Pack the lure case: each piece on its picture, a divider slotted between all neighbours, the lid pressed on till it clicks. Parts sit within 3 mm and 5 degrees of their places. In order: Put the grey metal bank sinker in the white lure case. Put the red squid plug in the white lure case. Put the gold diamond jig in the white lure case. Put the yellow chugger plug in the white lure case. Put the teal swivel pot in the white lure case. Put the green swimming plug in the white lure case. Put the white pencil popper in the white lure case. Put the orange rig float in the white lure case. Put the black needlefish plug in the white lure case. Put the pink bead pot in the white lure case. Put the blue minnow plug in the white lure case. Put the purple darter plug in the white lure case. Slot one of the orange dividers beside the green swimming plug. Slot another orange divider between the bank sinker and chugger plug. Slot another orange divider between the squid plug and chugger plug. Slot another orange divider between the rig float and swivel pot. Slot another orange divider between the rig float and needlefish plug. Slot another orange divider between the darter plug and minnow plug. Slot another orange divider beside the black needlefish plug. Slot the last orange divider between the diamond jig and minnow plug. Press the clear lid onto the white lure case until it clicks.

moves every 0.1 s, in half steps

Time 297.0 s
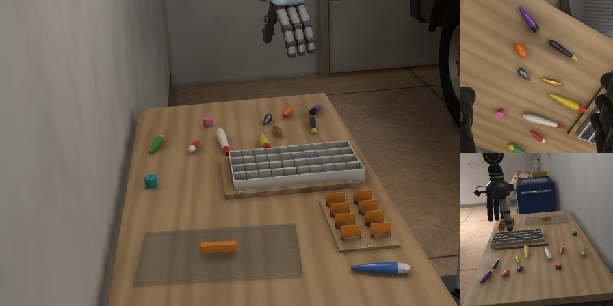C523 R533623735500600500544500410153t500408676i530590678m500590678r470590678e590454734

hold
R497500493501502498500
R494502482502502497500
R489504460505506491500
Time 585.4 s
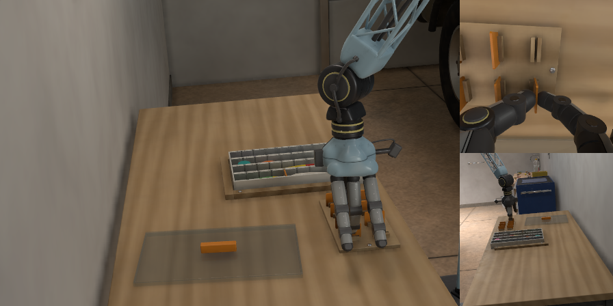C523 R549670559501600490505490401000t500488676i530619662m500509678r470616665e609504546

R491440518500510500500i500496503r500499501e507450511
R477444542500524500500i500495503e492456516
R464462570500538500500i500497502e469472521
R451480592500550500500e444486526
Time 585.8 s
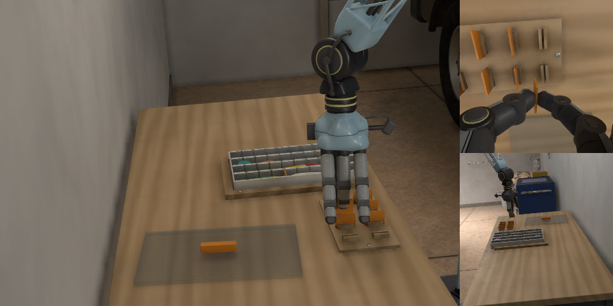C523 R545659567499599490489490401000t500488676i530610669m500509678r470615665e608496549

R445492605501556498500e433498529
R444498611501560498500e425504534
R444500611500560500500e423506537
R444500611502560501500e423506542
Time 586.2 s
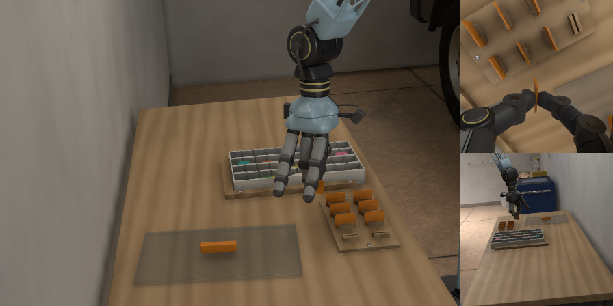C523 R534658589495599491449490414000t500488676i530610669m500509678r470615665e592496556

R444500611502560501500e423508544
R443500608500560500500e424508547
R443500608500560500500e423512553
R443504608500560500500e427510554
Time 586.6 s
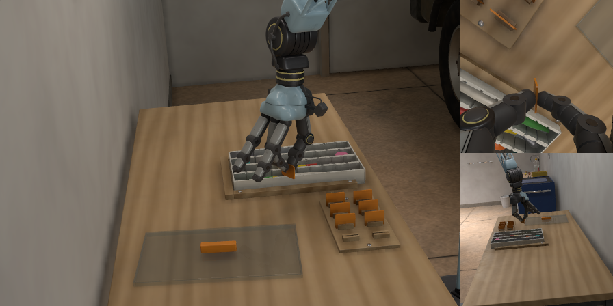C523 R522659611492600494418490444000t500488676i530610669m500509678r470615665e576497566

R443506608500560500500e428514556
R447510606500558500500e429520558
R450512596502554501500e438520556
R462514573502540501500e453520542
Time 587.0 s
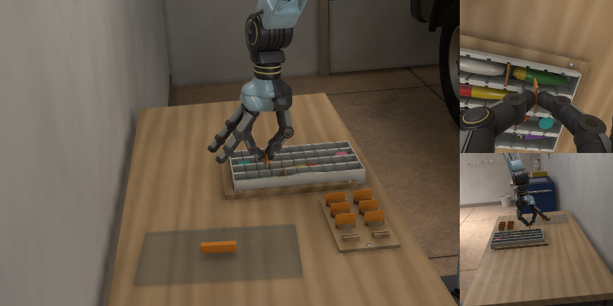C523 R510661633491600498402491482000t500488676i530610669m500509678r470615665e562501578

R476510546502526501500e472514527
R487504520e488506512
Re497506501
R500498500500500500500
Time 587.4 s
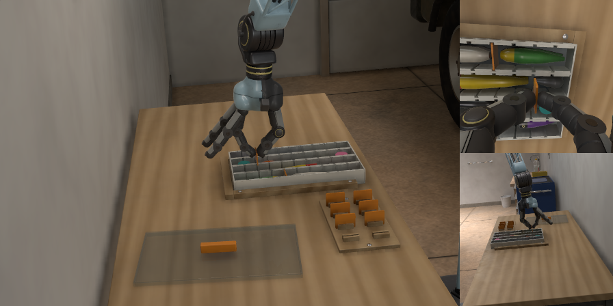C523 R507662640491600499401490494000t500488676i530610669m500509678r470615665e557503582

hold
hold
R500510500
R502518501498500499500
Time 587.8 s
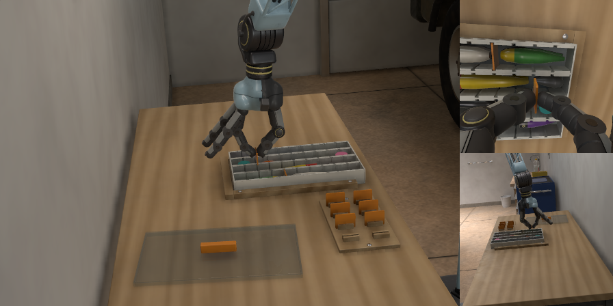C523 R507662639491600499401491494000t500488676i530610669m500509678r470615665e557503582

R502530501
R501534503
R502534501
R502526501t500503499i500503498m500496498r500499501
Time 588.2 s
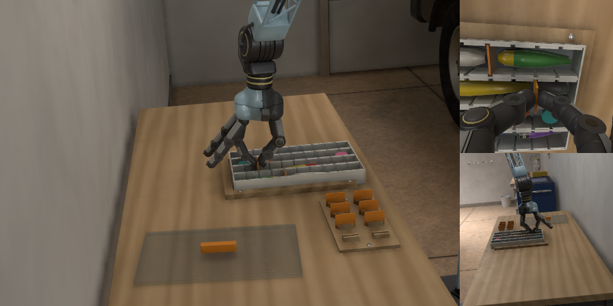C523 R507669640491600499401491494000t500488676i530610669m500509678r470615665e555509583

R500518500t500501500i500501499m500499500r500499500
Rt500499500i500501500m500501500r500501500
R500504500r500501499
R500504500t500499500i500501499m500501500r500500501
